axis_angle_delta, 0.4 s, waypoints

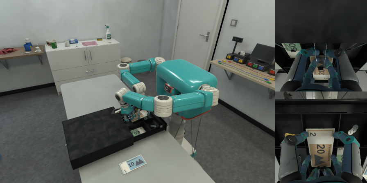R 357 -1 87, -10 0 -99, 68 73 -7, 86, tips 0 -50 123, 48 0 123, 0 49 123, -51 0 123. L 455 4 76, -21 -1 -98, 72 -67 -15, 18, tips 0 16 122, 15 0 122, 0 -15 122, -14 0 121. Base. Camera 780 798 824, -37 -77 -52, -90 43 2

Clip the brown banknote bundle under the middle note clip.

right position: 0.0 0.2 -0.2; rotation: -0.99 0.15 0.07 0.1; gripper: 7.1; thumb: 0.0 1.9 -0.3; index: -2.9 0.0 -0.6; middle: 0.0 -3.0 -0.6; ring: 3.0 0.0 -0.5
left position: 0.1 0.2 1.1; gripper: 2.5; thumb: 0.0 0.4 0.0; index: 0.4 0.0 0.0; middle: 0.0 -0.4 0.0; ring: -0.4 0.0 0.0
base: 0.0 0.0 0.0
